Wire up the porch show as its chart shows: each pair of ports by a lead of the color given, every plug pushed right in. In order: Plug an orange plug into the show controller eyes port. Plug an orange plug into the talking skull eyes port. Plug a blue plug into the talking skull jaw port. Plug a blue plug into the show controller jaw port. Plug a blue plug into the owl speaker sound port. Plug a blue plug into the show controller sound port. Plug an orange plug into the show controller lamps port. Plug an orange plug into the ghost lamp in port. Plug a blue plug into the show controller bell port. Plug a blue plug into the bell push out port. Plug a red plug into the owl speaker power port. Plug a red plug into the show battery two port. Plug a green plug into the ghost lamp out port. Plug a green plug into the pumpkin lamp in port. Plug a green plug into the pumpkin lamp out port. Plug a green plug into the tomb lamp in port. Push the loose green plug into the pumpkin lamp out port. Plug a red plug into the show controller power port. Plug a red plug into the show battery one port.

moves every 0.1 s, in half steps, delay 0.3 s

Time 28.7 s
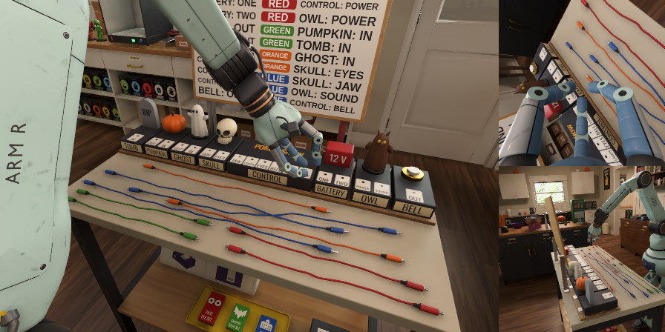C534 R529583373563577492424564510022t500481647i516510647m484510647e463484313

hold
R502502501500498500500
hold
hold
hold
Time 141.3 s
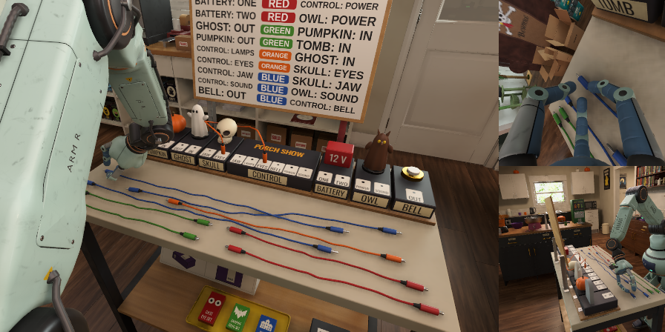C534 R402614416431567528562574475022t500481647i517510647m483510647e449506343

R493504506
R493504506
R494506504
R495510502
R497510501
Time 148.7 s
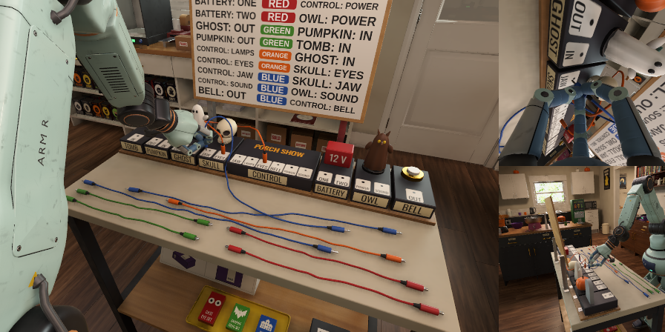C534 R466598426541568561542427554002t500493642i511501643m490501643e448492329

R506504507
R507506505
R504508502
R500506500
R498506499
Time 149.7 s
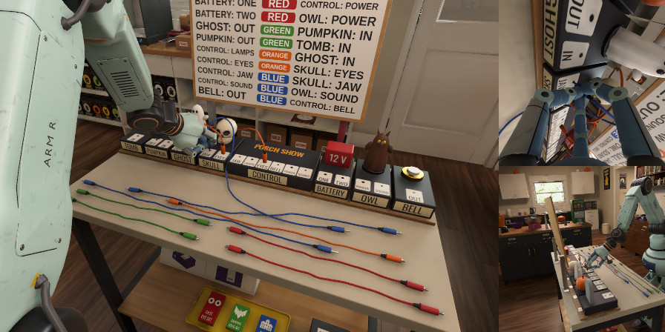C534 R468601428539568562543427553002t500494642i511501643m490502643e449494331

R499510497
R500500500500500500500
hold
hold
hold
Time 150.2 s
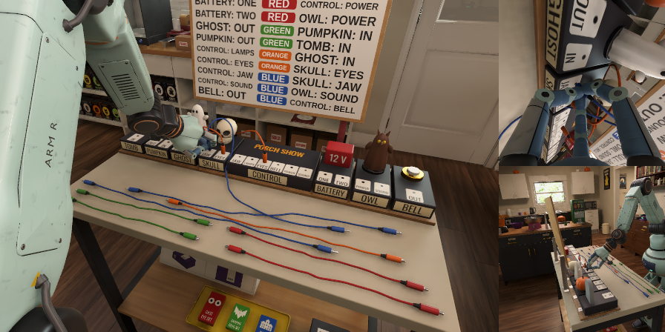C534 R468602428539568562543427553002t500494641i511501643m491503643e449495332

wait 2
Rt500506496i482494489
Rt500502498i487497493m512496493
Rt500494503i497502500m502502500
Rt500489505i505506503m495506503
Rt500490504i506507503m493507503
R500498500i506508503m493507503
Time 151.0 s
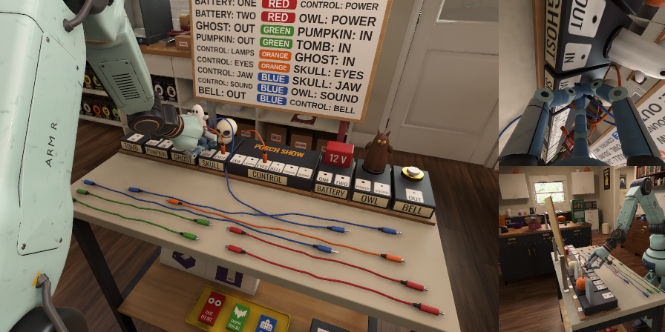C534 R468602428539568562543427553002t500493642i511501643m490502643e449495332

R502496501497500501500i503505502m496503502
R502492501487496505500i500502501m499501501
R504488502475490511500m501499500
R505484502470488513500
R503484503471488511500
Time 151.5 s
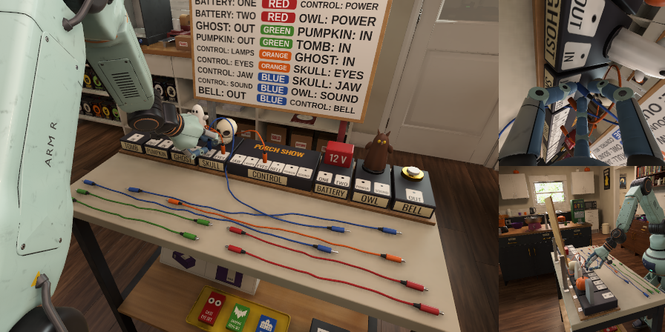C534 R468602428539570560544428555022t500482646i516510647m483510647e449495332

R500486504470488513500
R502488505469488515500
R502488505468486514500
R501488507468486514500
R502490510468488514500
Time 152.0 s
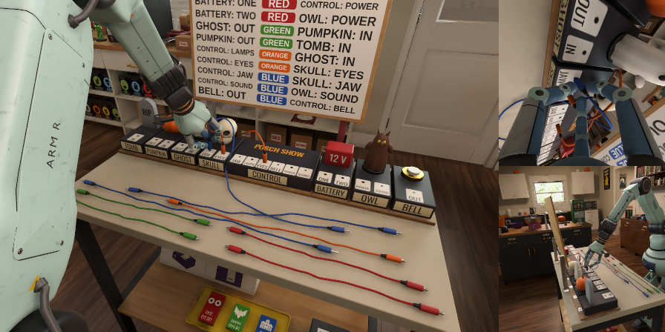C534 R469598429524587543544451575020t500482646i516510647m484508647e452494330

R505492513470488513500m500501499
R504496511478490510500m500502499
Rm500502500
R501502498497500501500
R501500498
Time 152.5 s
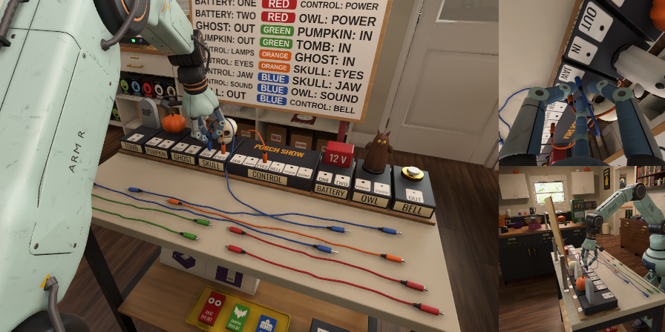C534 R469595430508598518539480590020t500482646i516510647m485508646e456501338

Rm500502500
hold
hold
R500504500m500501501
R498506499t500504501i495497500m503499501
Rt500504500m503498500
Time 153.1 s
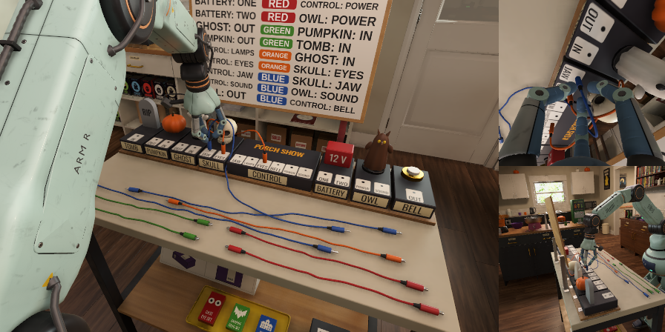C534 R469595430507599516539483591020t500482646i516510647m485509646e456503340

R500502500t500505500i495496499m504497500
R500504500t500506500i494496499m504497500
Rm504497500
R500504500t500505500i495498500m504497500
R501504498t500502500i498499500m504497500
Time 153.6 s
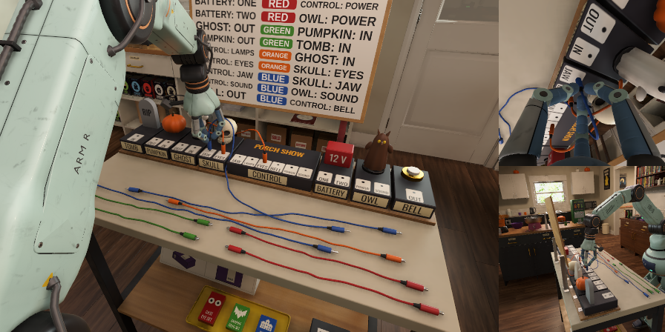C534 R469596430507598516538483591010t500487647i511506647m488507647e456503340

R501508498t500504498i496498498m504497498
R501512498t500508496i491495495m509495495
R501516498t500511495i487492492m513492492
R500518496
R500522496m512492493
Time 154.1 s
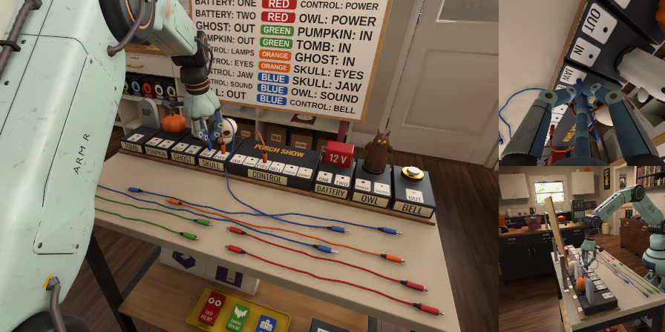C534 R469597430507598516538482591002t500492647i507505647m491505647e456503340

R499524497
R499526497
R499524497
R499524497
R501524498
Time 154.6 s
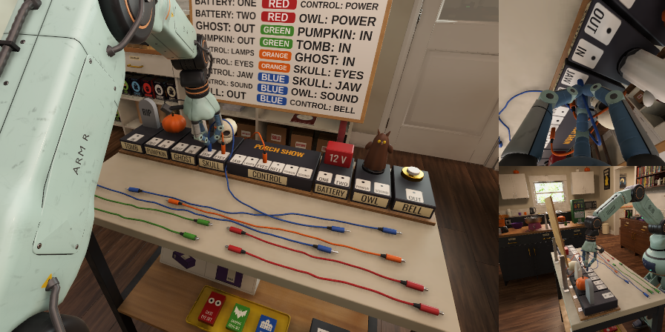C534 R469599429507598517538482591001t500493646i507505647m492506647e456503340

R501524498
hold
R501522498t500508496i488492493
R501514498t500503497i493495495m507494495
R500506500t500494499i502500498m499498498
R500500500t500488501i508504500m493502500
R500492500t500488502i509505501m492503501
R498480499t500492501i508504501m492503501
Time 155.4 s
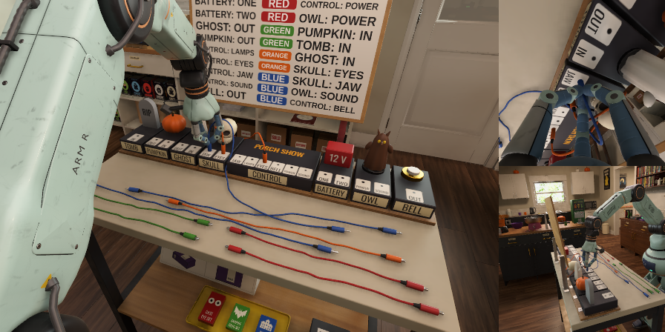C534 R469599429507598517538482591002t500493646i508505647m491507646e456503340

R499472497t500498500i504502500m494503501
R498458495i501500500
R500448491
R507440475m501500500
R519438458498498499500m502499500
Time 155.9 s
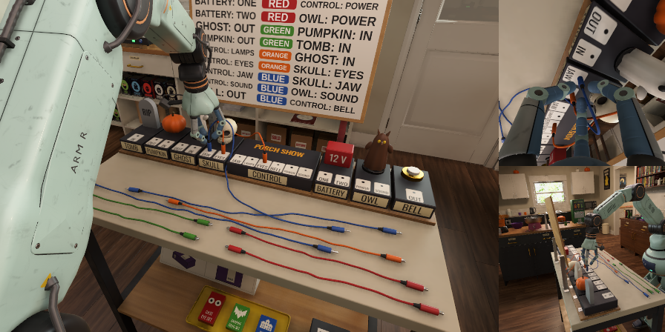C534 R469594429507598516539483591023t500481647i517510647m482510647e456502339

R530440446491486496500
R539448441482474492500
R552468442475464487500
R562492444473458486500
R567508447472456485500
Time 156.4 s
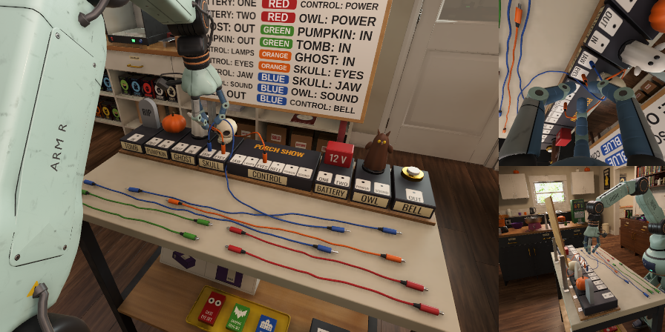C534 R473578418508599512531486594023t500481647i517509647m483510647e457493329

R570514446470456484500
R569518447470458483500
R571520448472458483500
R570520450472456485500
R571518448470456484500
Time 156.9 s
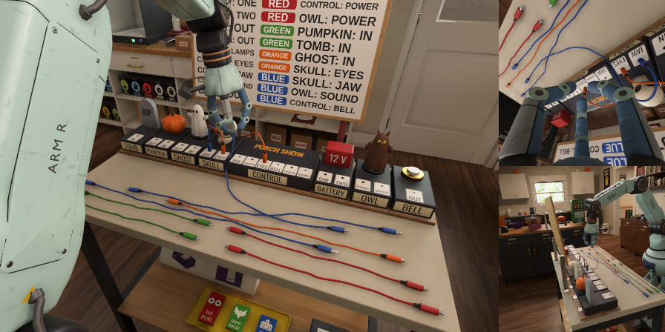C534 R491577402520598493492509599022t500481647i517509647m483510647e460491326

R569518447470456483500
R569518447472456483500
R569518447472456483500
R569520447472456483500
R569520447472456483500
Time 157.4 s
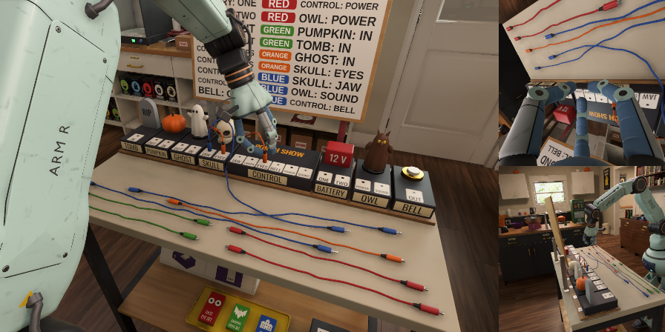C534 R510582387539590480457537582022t500481647i517509647m483510647e463491325

R569522447472458483500
R563534451472458483500
R557550455472456483500
R541566466473458486500
R528578475477464488500
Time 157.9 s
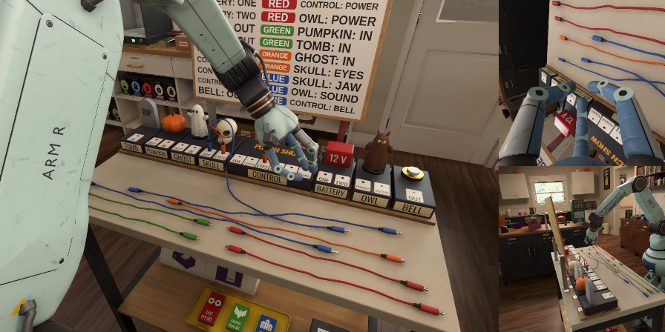C534 R530587372559577478437562547022t500481647i517509647m483510647e465489321

R517576486486478492500
R511566490
R508552491
R505540493
R502522496
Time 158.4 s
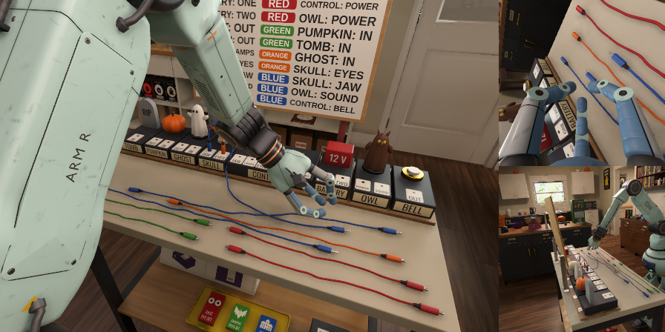C534 R539605365572567483435574515022t500481647i517509647m483510647e470494326

hold
hold
R500500500
hold
hold
hold
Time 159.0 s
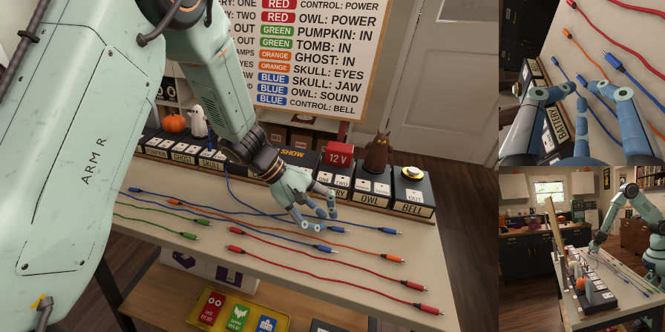C534 R540612364572567483435574515022t500481647i517509647m483510647e472498330

R502500501
R507502499
R510504498
R510504498
R510502498
R512502499
R512502499
R511504496
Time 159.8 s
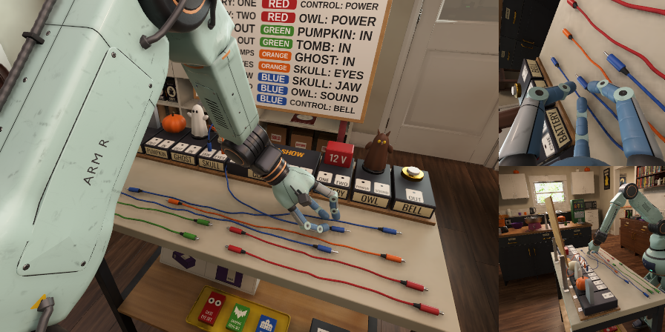C534 R542612363572567483435574515022t500481647i517509647m483510647e473499331

R511504496
R510504498
R508504497
R508506497
R507508499
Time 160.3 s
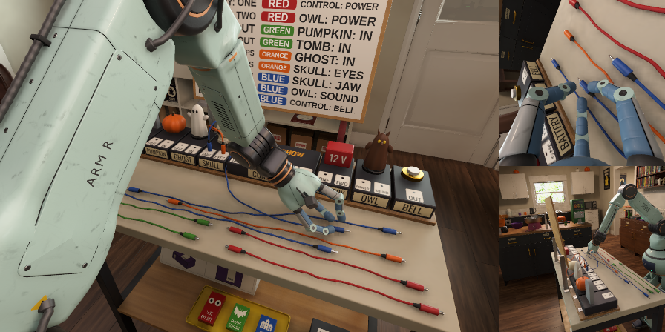C534 R545613363572567483435574515022t500481647i517509647m483510647e475500331

R504510500
R503510499
R502510501
R502510501
R500510500
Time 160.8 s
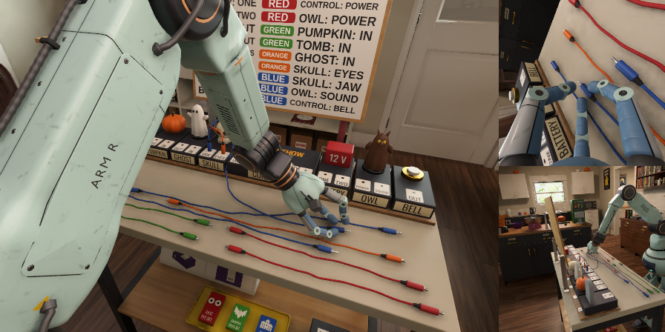C534 R547615362572567483435574515022t500481647i517509647m483510647e477501331

R500500500
Ri500503501
Rm500502500
Ri500501500m500501500
hold
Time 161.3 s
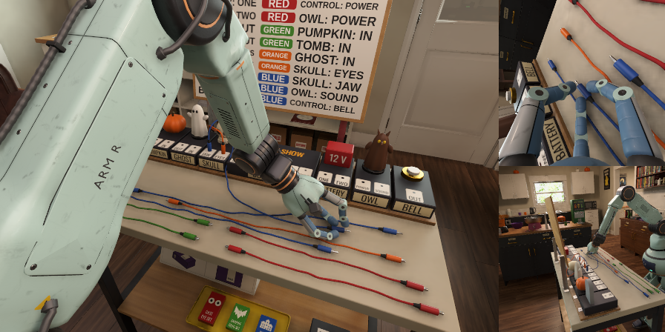C534 R547616362572567483435574515021t500481647i516508646m483508646e477502332

hold
Rt500502500i498500500m502499500
Rt500503499i497499499m503498499
R500502500t500507497i491496496m509495496
R500504500t500512494i486492492m515492492
R500506500t500515493i482490489m518490489
R500506500t500509496i484492491m515493491
R500506500t500507496i482493489m518493489
R500504500
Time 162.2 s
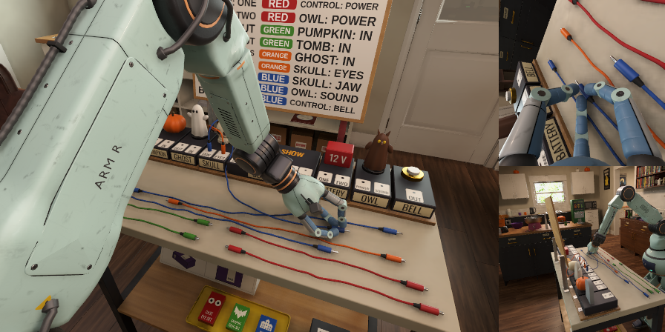C534 R547617362572567483435574515008t500489644i511505644m489505644e477502332

R500506500
hold
Rt500508495
hold
hold
R495484502504502502500
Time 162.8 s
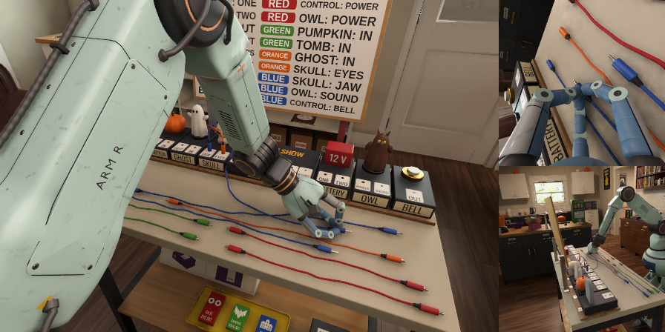C534 R547618362573567483435575515002t500494641i510501643m490501643e477503333

R489462506510504502500
R486446507526512505500t500507496i482494489
R486440507542518510500
R484440506548520510500
R481442509548522510500
R475444513549520513500
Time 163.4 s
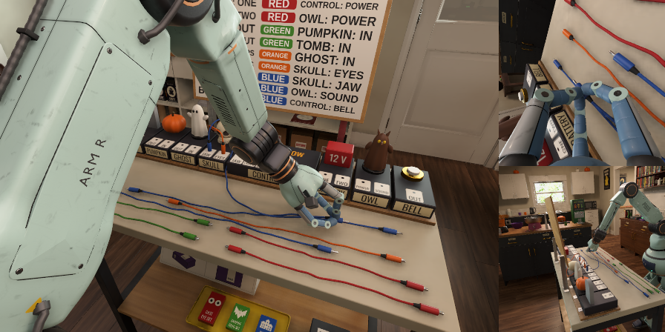C534 R545609364570571489434570529001t500494641i510502643m490502643e475497328

R469450517550520515500
R455460522548518519500
R446470529547516523500
R442482531543516526500
R440490532542516529500
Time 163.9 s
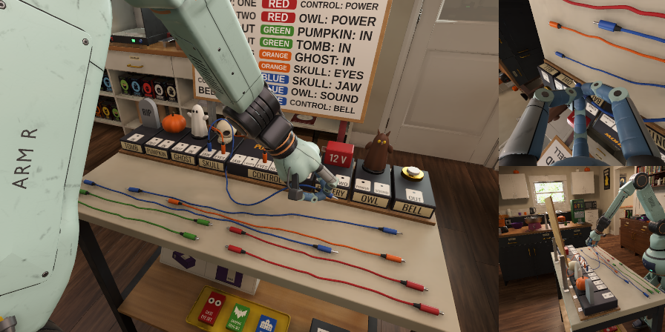C534 R537595368561578512438538568001t500494641i510502643m490502643e467484312

R439494534541516531500
R436494535540518533500
R435494533539516535500m518495489
R435496533537516536500i481495488
R435498535536516538500
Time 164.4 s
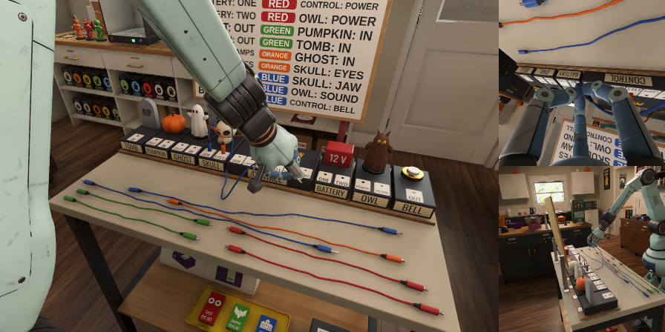C534 R520590378545582536447491584001t500494641i510502643m490502643e461479303

R436498537535516539500
R436498535532516542500
R436498537529516543500
R439504543528516545500
R450510550525514544500
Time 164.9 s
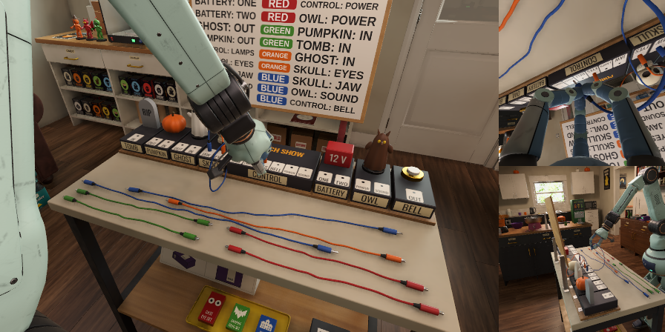C534 R502588388525577559473448581001t500495641i510502643m490502643e459477299

R467522560517510531500
R485532568509506519500
R500536565505502509500
R508532556
R510526542500500500500
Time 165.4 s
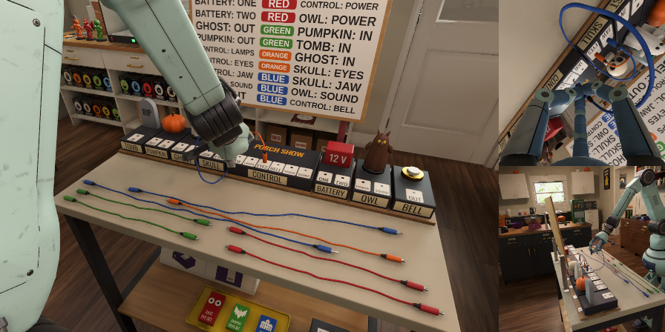C534 R489591403508569572505428569001t500495641i510502643m490502643e461480306

R507520529
R504510517
hold
hold
hold
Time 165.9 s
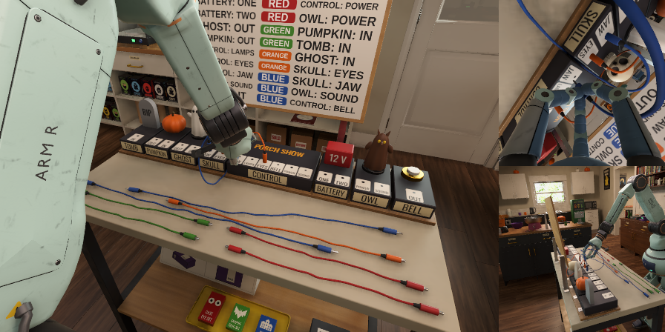C534 R491598415507568573507427568001t500495641i510502643m490502643e465487319

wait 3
R499502502
R500504504497500501500
R500504509494500504500
R500504509494500504500t500508496i481493488m519493488
R500504509495500502500
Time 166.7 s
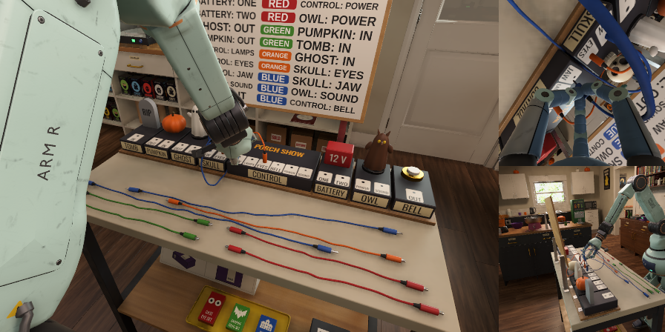C534 R491598416507568573507427568001t500495641i510502643m490502643e465488319

R500504509495500502500
R501506507495500502500i480493488
R501506507
R504506506
R504506506t500508495
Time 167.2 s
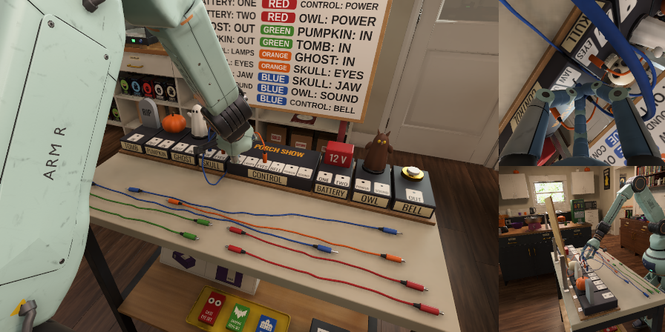C534 R491599418505572569509431572001t500495641i510502643m490502643e466489321

R503506503m520492487
R500506500
R501506498i480492487
R501508498
R500510500
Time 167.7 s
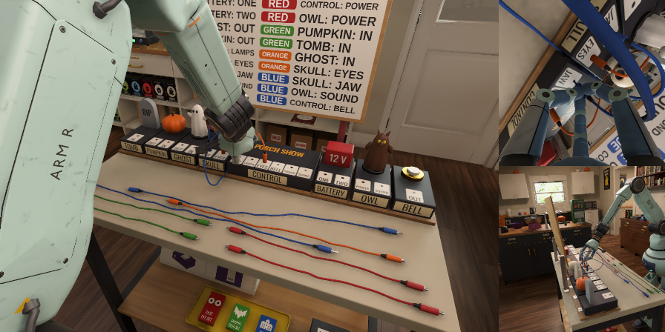C534 R492601419505573568509432572001t500495641i510502644m490502644e467490323

R498512499
R499512497
R501510498
R501510498
R500500500500500500500t500508496
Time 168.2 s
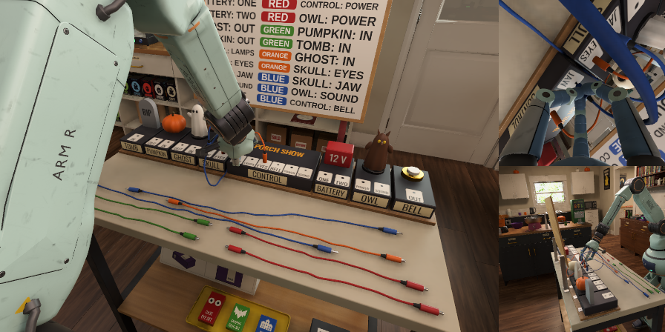C534 R492602419505573569509431572001t500495641i510502644m490502644e467491324

hold
hold
Ri479492487
hold
Rt500509495
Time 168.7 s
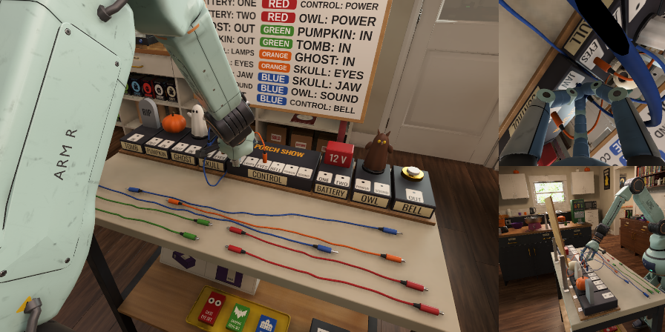C534 R492602419505572569509431572001t500496642i510501644m490503644e467491324

hold
Rt500504497i484495491m516494491
R500498500t500495502i495501498m505500498
R500496500t500488504i503506502m496505502
R499496502498500499500t500489504i505507502m495506502
R498492504493506490500i505507503m494506503
R500488504486512483500i504506502m496504502
R498488504478514481500i502503501m499501501
